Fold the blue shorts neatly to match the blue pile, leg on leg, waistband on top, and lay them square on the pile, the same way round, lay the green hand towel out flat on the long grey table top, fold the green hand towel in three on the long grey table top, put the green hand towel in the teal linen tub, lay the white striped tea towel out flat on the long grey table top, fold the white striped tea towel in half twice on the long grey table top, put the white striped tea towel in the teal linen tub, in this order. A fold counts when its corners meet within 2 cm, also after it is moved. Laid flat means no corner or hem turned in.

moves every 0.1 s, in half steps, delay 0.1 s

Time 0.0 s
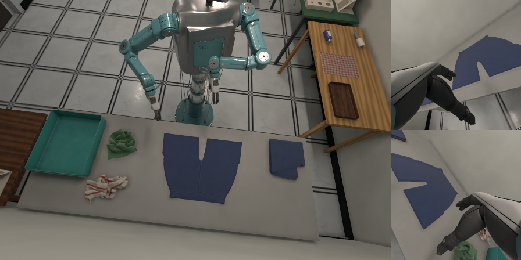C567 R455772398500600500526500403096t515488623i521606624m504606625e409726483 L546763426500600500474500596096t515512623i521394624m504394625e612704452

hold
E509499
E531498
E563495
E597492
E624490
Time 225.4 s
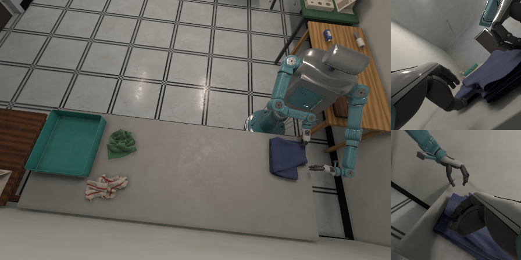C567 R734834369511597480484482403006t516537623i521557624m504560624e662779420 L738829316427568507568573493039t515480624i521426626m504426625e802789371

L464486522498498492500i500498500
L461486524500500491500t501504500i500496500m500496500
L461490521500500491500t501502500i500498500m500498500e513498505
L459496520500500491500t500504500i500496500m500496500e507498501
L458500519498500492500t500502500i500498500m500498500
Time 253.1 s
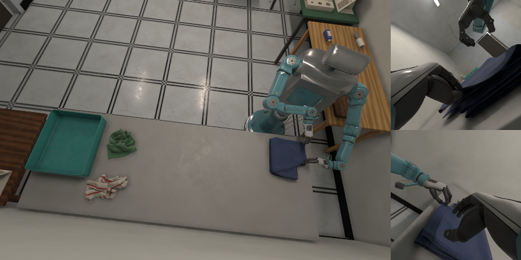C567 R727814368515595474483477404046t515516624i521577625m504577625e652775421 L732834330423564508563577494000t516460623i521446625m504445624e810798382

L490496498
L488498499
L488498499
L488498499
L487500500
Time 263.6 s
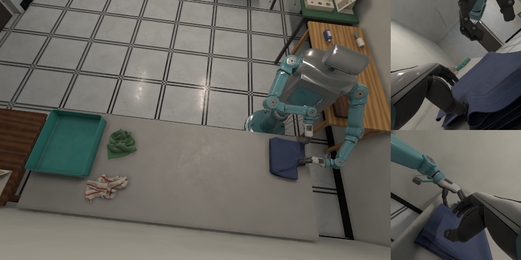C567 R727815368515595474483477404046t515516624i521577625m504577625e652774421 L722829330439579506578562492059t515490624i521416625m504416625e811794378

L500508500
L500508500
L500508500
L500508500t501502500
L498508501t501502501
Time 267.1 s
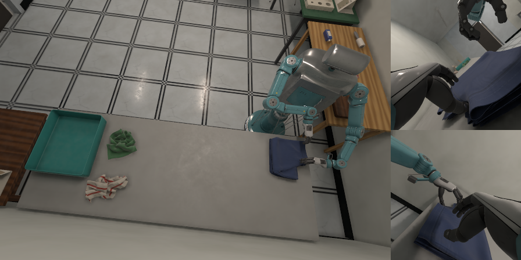C567 R727814368515595474483477404046t515516624i521577625m504577625e652774421 L726831329438579506578562493061t516492625i521416625m504416625e812794378

L502494481
L499494476t498505499
L498496474t499502500
L499496476t500495500
L499494476t501492500
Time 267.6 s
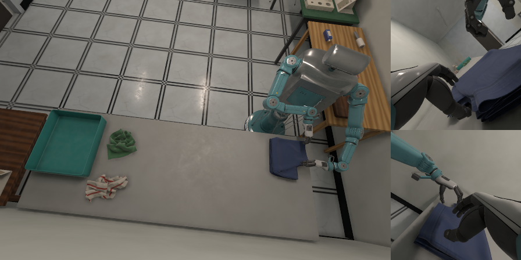C567 R727814368515595474483477404046t515516624i521577625m504577625e652774421 L726830323439579506578562493068t514499624i521416625m504416625e809792376

L502492477499500498500
L509492478t501495500
L514492479499500498500
L515494481499500498500
L516494483
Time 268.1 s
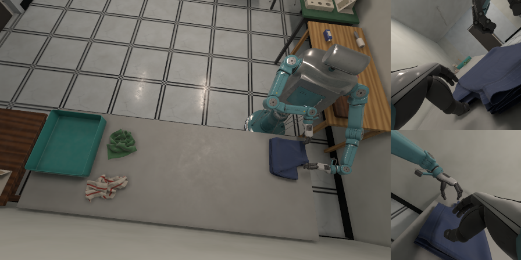C567 R727814368515595474483477404046t515516624i521577625m504577625e652774421 L728828318439579506579561492060t515491624i521416625m504416625e805790372

L517494485500500496500
L518494487
L517496489
L514496493499500498500
L511496495
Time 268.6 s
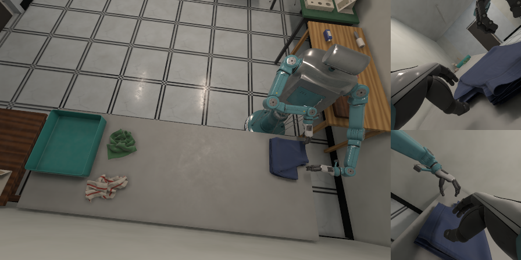C567 R727814368515595474483477404046t515516624i521577625m504577625e652774421 L733827314441581506580559492060t515491624i521416625m504416625e804787370

hold
hold
hold
L505500502501500502500t500499500i500501500m500501500
L513502505501500506500t500497500i500503500m500503500
L522504509501500511500t500496500i500502500m500501500
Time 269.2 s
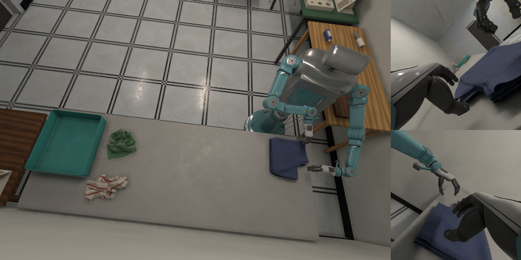C567 R727814368515595474483477404046t515516624i521577625m504577625e652774421 L734826314441581506580559492059t515490624i521416625m504416625e805787370

L527508514502502513500t500493500i500504500m500502500
L529508519503500514500t500495500i500505500m500504500
L530510525503500519500t500498500i500502500m500502500
L524512535502500521500t500495500i500504500m500503500
L515514539502500521500t500497500i500504500m500504500
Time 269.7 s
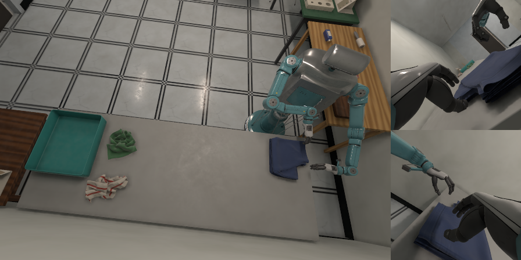C567 R727814368515595474483477404046t515516624i521577625m504577625e652774421 L741827318432573507572569493048t515484624i521422625m504420625e809790374

L508516543503500519500t500497500i500505500m500505500e520524531
L506516544502500517500t500497500i500505500m500505500
L502514539502502513500t500501500i500501500m500501500
L496512533502502508500t500496500i500502500m500501500
L488508521500500504500t500499500i500502500m500502500
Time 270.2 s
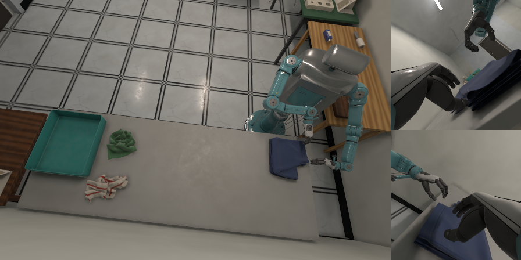C567 R727814368515595474483477404046t515516624i521577625m504577625e652774421 L743831328421561508561579494038t515480624i521427625m504426625e814797382

L484504512t500496500m500504500
L483502506t500498500i500502500m500501500
L484502503t500499500i500502500m500502500
L485502501i500501500m500501500
L485502501t500496500i500503500m500502500
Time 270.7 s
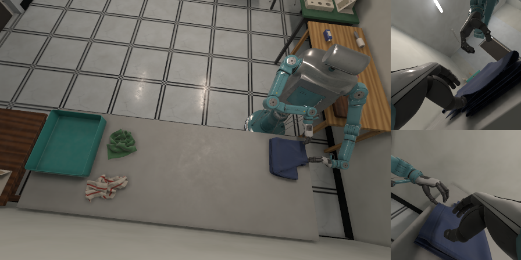C567 R727814368515595474483477404046t515516624i521577625m504577625e652774421 L739832332420559508559581494033t515477624i521430625m504428625e814799385

L485502501t500501500i500499500m499500500
L485502501t500497500i500503500m500501500
L487502500501500502500t500499500i500501500m500502500
L487502502t500498500m500501500
L492502502t500494499i500503499m500502499
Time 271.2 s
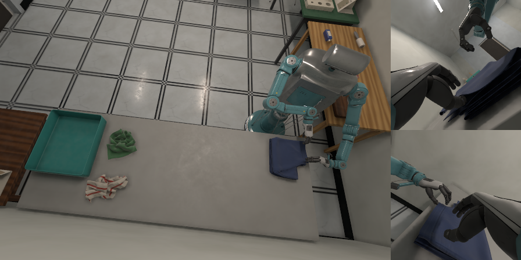C567 R727814368515595474483477404046t515516624i521577625m504577625e652774421 L735833332419559508558581494029t515475624i521433625m504430625e811800384

L498504501t500496500i500505500m500504500
L504506500i500504500m500504500
Lt500498501i500503501m500504501
L504504500t500497500i500503500m500505500
L504506500t500497500i500505500m500505500
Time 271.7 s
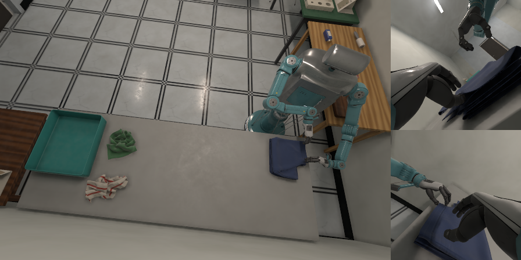C567 R727814368515595474483477404046t515516624i521577625m504577625e652774421 L735833333419558508558581494020t516471624i521437625m504435625e810800384

L504506498t500496500m500505500
L502504499
Lt499500500m500501500
Lt500496499i500504499m500502499
Lt500499500i500499500m500501500
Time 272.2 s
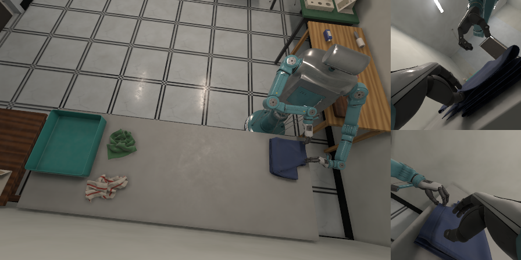C567 R727814368515595474483477404046t515516624i521577625m504577625e652774421 L735834332419558508558581494009t515466624i521443625m504441625e810800384

L500502500t500498500i500501500m500501500
Lt500495499i500503499m500502499
L500500500t499500500i500499500m500499500
Lm500499500
Lt500501500i500499500m500499500
Lt501496499i500503499m500502500
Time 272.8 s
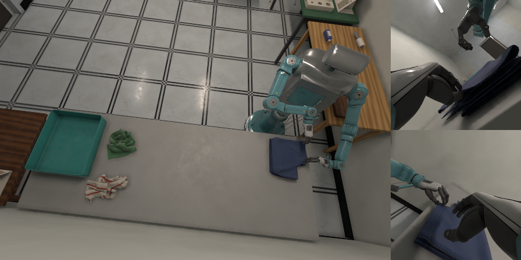C567 R727814368515595474483477404046t515516624i521577625m504577625e652774421 L735835332419558508558581494006t515463624i521443625m504442625e810800384

Lt501495499i500504499
Lt500500501i500500501m500501501
Lt500501501i500499501
Lt500497499i500502499m500502499
Lt500494499i500504499m500503499
Lt500495499
hold
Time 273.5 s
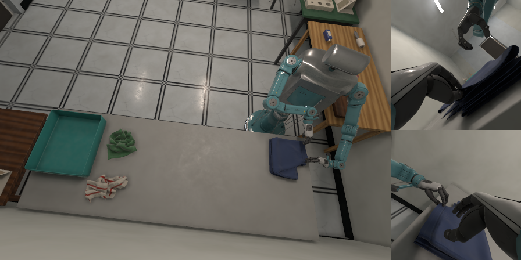C567 R727815368515595474483477404046t515516624i521577625m504577625e652774421 L735835332419558508558581494000t515460623i521446625m504444625e810800384

Lt500496499i499504499m500501500
Lm500502500
hold
Lt501495498
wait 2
L499500498
L496500497i500504499
L495500498
L495498498
L494498496
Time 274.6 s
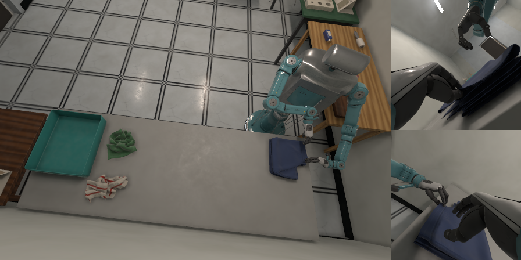C567 R727815368515595474483477404046t515516624i521577625m504577625e652774421 L735835332419558508558581494000t515459624i521446625m504447625e809800384

L493500495
L493500495
L493500495499500498500
L494500496
L494500496
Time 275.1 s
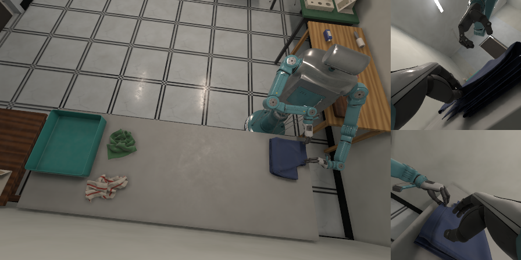C567 R727815368515595474483477404046t515516624i521577625m504577625e652774421 L733834331419558508558581494000t515460624i521446625m504447625e807800383

L493498495
L493498495
L494500496
L494500496
L494500496
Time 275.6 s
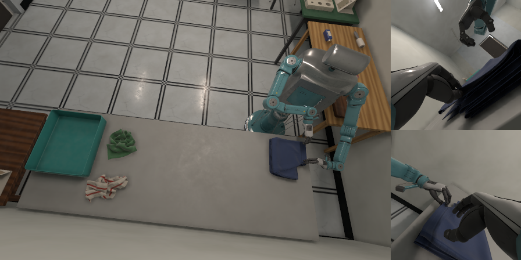C567 R727814368515595474483477404046t515516624i521577625m504577625e652774421 L731834330420559508559581494000t515460624i521446625m504447625e806799382

hold
hold
hold
L497500499
hold
L496500500
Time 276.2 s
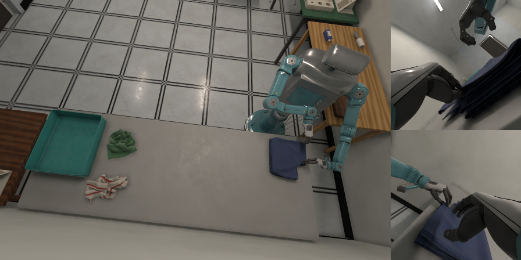C567 R727814368515595474483477404046t515516624i521577625m504577625e652774421 L731834329420559508559581494000t515460624i521446625m504447625e805799381

L494500501
L493500499
L493502499
L496502500
hold
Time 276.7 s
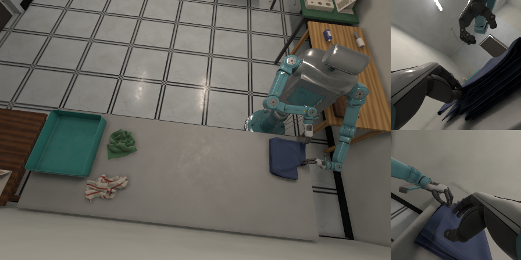C567 R727815368515595474483477404046t515516624i521577625m504577625e652774421 L729834329420559508559581494000t515460624i521446625m504447625e803799381

L498500501
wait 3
L500500500501500497500
L499500498500500491500t500498500i500501499m500499500
L497498499499500485500t500502500i500498499m500497500
L498496501498500479500t500503500i500498500m500496500e531488496
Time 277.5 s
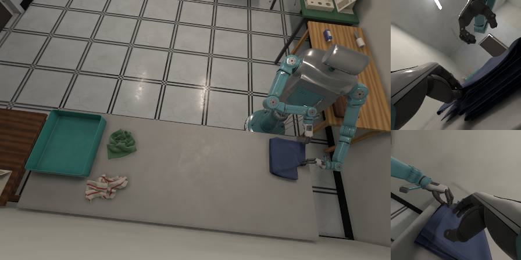C567 R727815368515595474483477404046t515516624i521577625m504577625e652774421 L729834329421560508560580494000t515460624i521446625m504447625e804799381

L498496501497500475500i500498500
L499496498497500470500t500503501
L497496499497500468500t500501500
L497496499497500468500t500501500
L500498500496500469500t500501500
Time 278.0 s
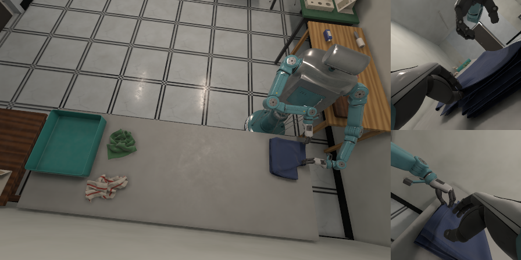C567 R727815368515595474483477404046t515516624i521577625m504577625e652775421 L729834329436577507576564492004t515462624i521444625m504443625e812795379

L500496500496500469500
L498498501497500468500t500503500i500498500m500498500
L497500499497500468500
L502500499497500470500t500505500i500495500m500495500e501466475
L502500499498500474500t500504501
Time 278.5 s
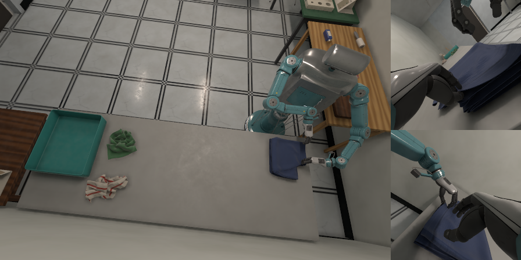C567 R727814368515595474483477404046t515516624i521577625m504577625e652775421 L729835329464593504593536491007t515464624i521442625m504442625e815787374

L504500500497500477500t500507501i500495501m500495501
L503500501499500480500t500506501
L504500498499500485500t500508500i500495500m500495500
L504500498499500489500t500508500
L504500500498500492500t499507500i500496500m500496500
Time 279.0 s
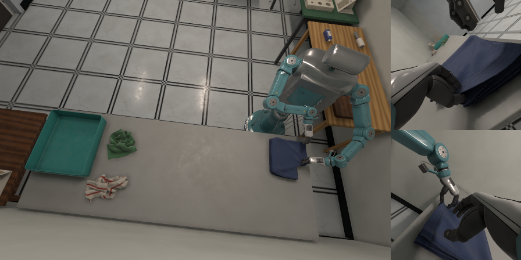C567 R727815368515595474483477404046t515516624i521577625m504577625e652774421 L731835329483599502598517490021t516471624i521436626m504436626e814782370

L506500499498500492500t499508500i500496500m500496500
L506500499499500494500t499508500i500495500m500495500
L504500500500500496500t499507500i500495500m500496500
L504496500t500507500i500495500m500495500
L506492499t500506500
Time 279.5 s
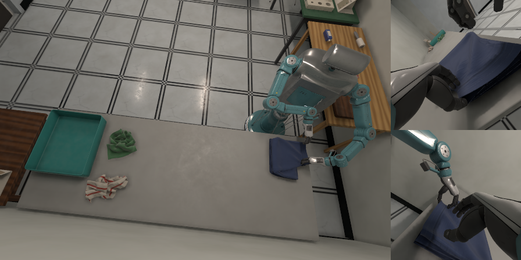C567 R727815368515595474483477404046t515516624i521577625m504577625e652774421 L732835329489599501599511490038t515481624i521429625m504429625e814780369

L506490499
L506490499501500502500t500504500i500498500m500498500
L504488498501500506500i500498500
L502488499501500506500t500502500
L503488501501500506500t500497500
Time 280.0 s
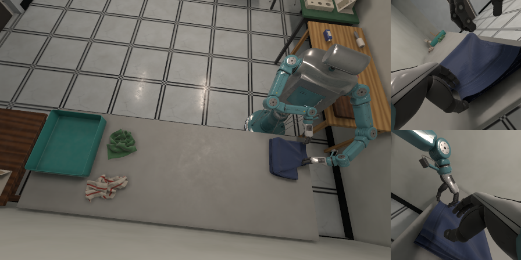C567 R727814368515595474483477404046t515516624i521577625m504577625e652774421 L733833329489599501599511490047t515486624i521425625m504425625e816779369

L503490501501500506500t500496500
L503490501501500506500t500497500i500499500m500498500
L504490498501500506500
L504490494501500511500i500499500
L505492491502500513500
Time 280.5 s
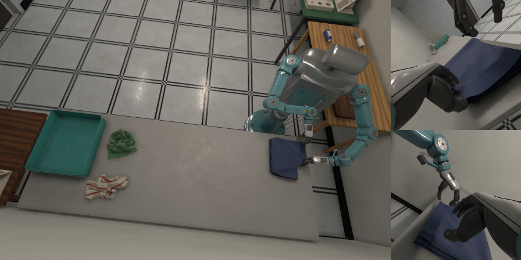C567 R727815368515595474483477404046t515516624i521577625m504577625e652774421 L734829329482598502598518490047t515484624i521423625m504423625e818779370

L505492491502500513500
L504492494501500511500
L504492494501500511500t500501500i500499500m500499500
L505494491501500511500
L504496489501500511500
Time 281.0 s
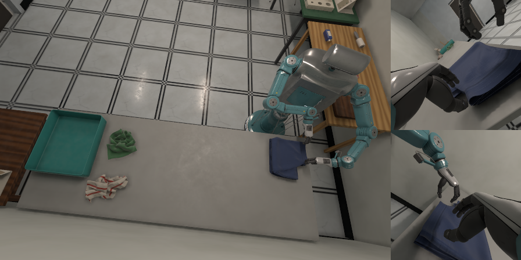C567 R727814368515595474483477404046t515516624i521577625m504577625e652774421 L735827326472596503595529491047t515484624i521423625m504422625e819781371

L503498487501500511500
L503496487501500511500
L504496489501500511500
L502498490500500509500i500499500
L502498490500500509500
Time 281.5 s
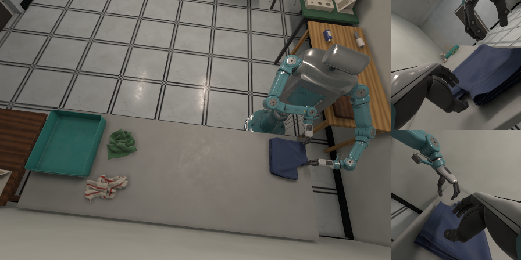C567 R727815368515595474483477404046t515516624i521577625m504577625e652774421 L735826324463593504592537491048t515485624i521422625m504421625e818783372

L503498487502500508500
L503498487502500508500
L501498488500500509500
L502500490500500509500
L503500487500500509500
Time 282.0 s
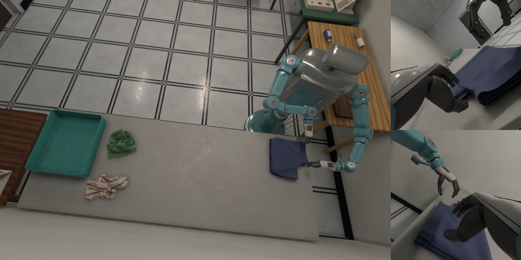C567 R727815368515595474483477404046t515516624i521577625m504577625e652774421 L735825321455589505589545491049t515485624i521421625m504421625e815784372

L503500487502500508500
L501498488502500508500
L501500488500500509500
L503500487500500509500
L503500487502500508500
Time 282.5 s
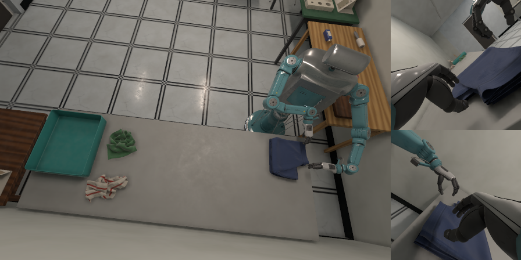C567 R727814368515595474483477404046t515516624i521577625m504577625e652774421 L736825318448585505585553491049t515485624i521421625m504421625e812785371

L503500487502500508500
L501500488500500509500
L501500493501500506500
L501500497
hold
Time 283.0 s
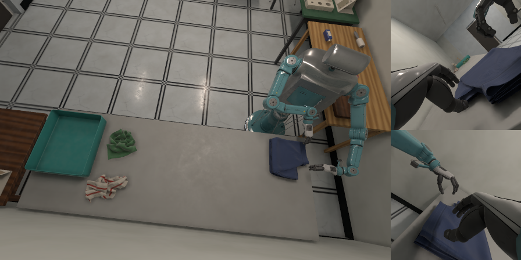C567 R727815368515595474483477404046t515516624i521577625m504577625e652774421 L736825315442581506580559492049t515485624i521421625m504421625e808786370

hold
L496498500502496495500
L489494501505492491500t500499500i500501500
L483488502507488488500m500501500
L479486502507486483500t500498500i500502500m500502500e523486497
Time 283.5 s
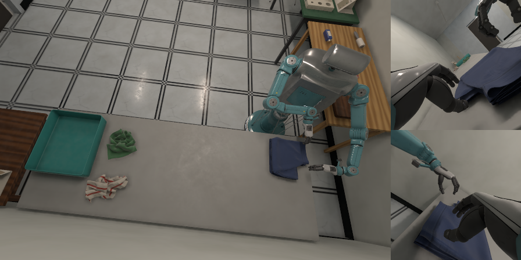C567 R727815368515595474483477404046t515516624i521577625m504577625e652774421 L735824315444583506582556495049t515485624i521421625m504421625e809786370

L472486503508484480500t500496500i500502500e521480492
L468486503512482479500t500498500i500502500m500502500
L463486503511480477500t500497500i500502500
L462490503509480478500t500499500m500502500
L459492502509480478500t500497500i500503500
